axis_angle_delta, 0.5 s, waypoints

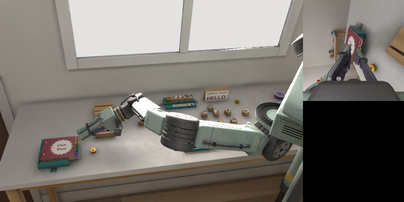R 841 267 66, 54 75 -39, -9 -41 -91, 14. Base. Camera 183 800 815, 44 -68 -58, -83 -56 2

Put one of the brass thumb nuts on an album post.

position: -1.0 -0.3 0.0; rotation: -0.89 -0.15 0.43 34.3
base: 0.0 0.0 0.0
